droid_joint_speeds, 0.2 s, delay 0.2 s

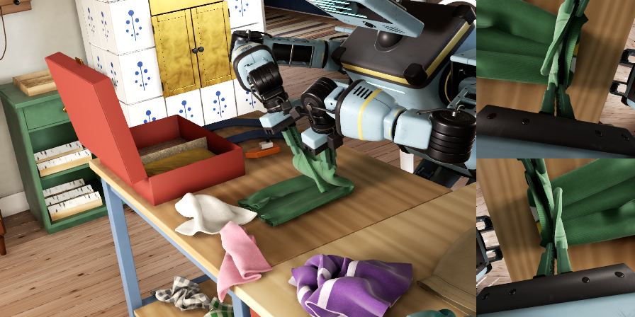R joints 140 26 -98 101 120 -78 -18, 454 -34 105, -23 23 -95, 97 1 -23, 7. L joints 124 36 -78 107 110 -92 -15, 450 100 104, -23 -24 -94, -97 -1 24, 6. Torso joints 281. Base. Camera 1383 1400 791, -43 -82 -38, -86 50 -11

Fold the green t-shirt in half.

[0.01, 0.00, 0.00, 0.01, 0.00, 0.00, 0.01, 0.94, 0.00, 0.01, 0.00, 0.02, 0.00, 0.00, 0.01, 0.93, 0.000, 0.022, -0.001, 0.00]
